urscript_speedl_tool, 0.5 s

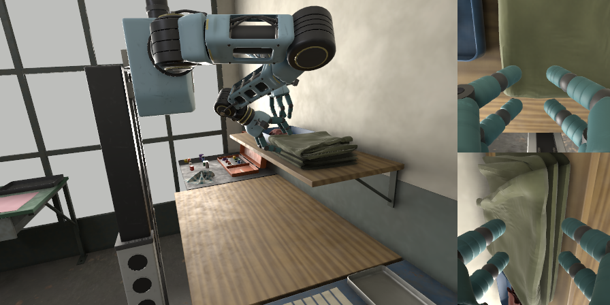R 159 177 792, 76 62 21, -59 79 -16, 50, tips 18 -33 131, 19 33 132, -19 33 131, -19 -34 131. L 203 120 961, 16 99 4, 26 0 -96, 22, tips 19 19 132, 19 -19 131, -19 -19 131, -19 19 131. Base. Camera 589, -2 25 97, 100 8 0

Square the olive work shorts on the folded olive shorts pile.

speedl(in_tool([0.000, 0.000, 0.000, 0.00, 0.00, 0.00]), a=5) # right
rq_move(142) # right
set_thumb([0.000, 0.000, 0.000]) # right
set_index([0.000, 0.000, 0.000]) # right
set_middle([0.000, 0.000, 0.000]) # right
set_ring([0.000, 0.000, 0.000]) # right
speedl(in_tool([-0.034, -0.027, 0.064, 0.00, -0.19, 0.00]), a=5) # left
rq_move(204) # left
set_thumb([0.000, 0.000, 0.000]) # left
set_index([0.000, 0.000, 0.000]) # left
set_middle([0.000, 0.000, 0.000]) # left
set_ring([0.000, 0.000, 0.000]) # left
set_base([0.000, 0.000, 0.000])
